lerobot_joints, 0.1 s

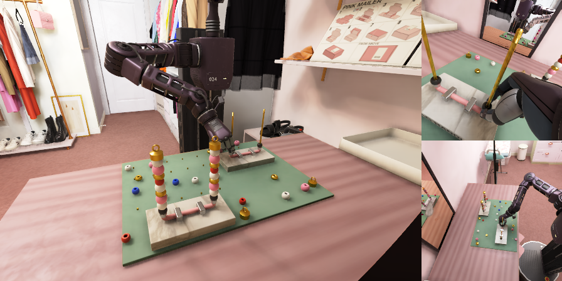R joints 92 57 -122 123 28 -38 107, 466 -121 67, 0 42 -91, 100 -1 0, 7, tips 13 24 105, 13 50 106, 6 38 53, -8 36 47, -18 35 43. Torso joints 660. Base. Camera 992 -434 370, -83 38 -41, 41 91 1
{"j1.pos": 92.1, "j2.pos": 57.4, "j3.pos": -121.5, "j4.pos": 122.6, "j5.pos": 28.3, "j6.pos": -38.1, "j7.pos": 107.5, "grip.pos": 9, "thumb_x.pos": 13.4, "thumb_y.pos": 24.0, "thumb_z.pos": 105.0, "index_x.pos": 13.0, "index_y.pos": 49.9, "index_z.pos": 105.9, "middle_x.pos": 5.8, "middle_y.pos": 37.8, "middle_z.pos": 53.1, "ring_x.pos": -8.2, "ring_y.pos": 36.2, "ring_z.pos": 47.2, "little_x.pos": -18.4, "little_y.pos": 35.4, "little_z.pos": 43.0, "t1.pos": 660.4, "forward.pos": 0.0, "left.pos": 0.0, "turn_left.pos": 0.0}

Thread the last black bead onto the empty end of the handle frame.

{"j1.pos": 91.9, "j2.pos": 57.4, "j3.pos": -121.4, "j4.pos": 122.5, "j5.pos": 28.1, "j6.pos": -38.2, "j7.pos": 107.6, "grip.pos": 0, "thumb_x.pos": 14.0, "thumb_y.pos": 34.9, "thumb_z.pos": 102.4, "index_x.pos": 15.0, "index_y.pos": 39.2, "index_z.pos": 102.9, "middle_x.pos": 5.8, "middle_y.pos": 37.8, "middle_z.pos": 52.9, "ring_x.pos": -8.3, "ring_y.pos": 35.5, "ring_z.pos": 46.8, "little_x.pos": -18.2, "little_y.pos": 35.4, "little_z.pos": 43.0, "t1.pos": 660.4, "forward.pos": -0.1, "left.pos": 0.0, "turn_left.pos": 0.0}
